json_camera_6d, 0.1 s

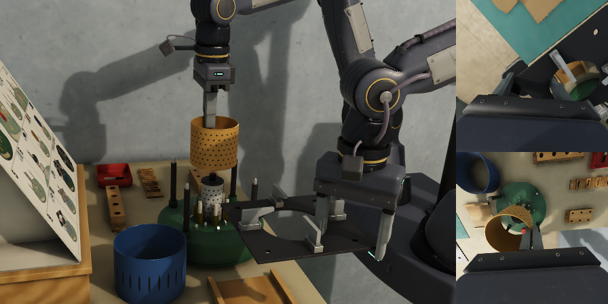R -38 -63 1039, -5 94 34, -27 -34 90, 2. L 174 127 738, -4 94 35, -88 -20 42, 75. Base. Camera 546, 5 -94 -35
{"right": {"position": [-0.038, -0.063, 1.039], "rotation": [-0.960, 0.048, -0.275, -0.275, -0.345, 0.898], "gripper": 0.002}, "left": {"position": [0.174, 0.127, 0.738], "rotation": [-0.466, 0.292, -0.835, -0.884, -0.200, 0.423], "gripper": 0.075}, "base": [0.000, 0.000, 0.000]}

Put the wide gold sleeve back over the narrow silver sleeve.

{"right": {"position": [-0.037, -0.050, 1.044], "rotation": [-0.960, 0.048, -0.276, -0.275, -0.343, 0.898], "gripper": 0.000}, "left": {"position": [0.173, 0.126, 0.738], "rotation": [-0.466, 0.292, -0.835, -0.883, -0.210, 0.419], "gripper": 0.065}, "base": [0.000, 0.000, 0.000]}
